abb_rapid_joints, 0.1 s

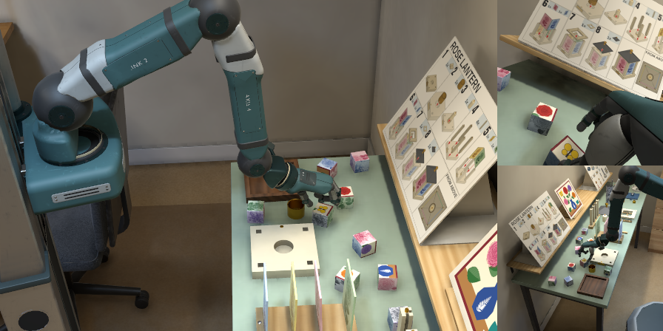R joints 8 58 118 -46 24, 591 -42 64, 29 21 -94, 88 -44 17, 30, tips 15 15 124, 15 78 126, 6 43 74. Torso joints 752. Base. Camera 107 -1202 1129, 20 77 -60, 96 -29 -4
MoveAbsJ [7.5,57.6,118.2,-45.8,23.6], vmax, fine, tool0;
g_MoveTo 30.3;
Set_thumb [15.0,15.4,124.5];
Set_index [14.9,77.9,125.6];
Set_middle [6.3,43.4,73.8];
Set_torso [751.7];
Set_base [0.0,0.0,0.0];

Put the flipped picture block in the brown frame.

MoveAbsJ [8.3,59.8,118.4,-48.9,42.1], vmax, fine, tool0;
g_MoveTo 30.1;
Set_thumb [14.7,15.4,124.5];
Set_index [14.9,78.3,125.6];
Set_middle [6.3,43.5,73.5];
Set_base [0.2,0.1,0.0];
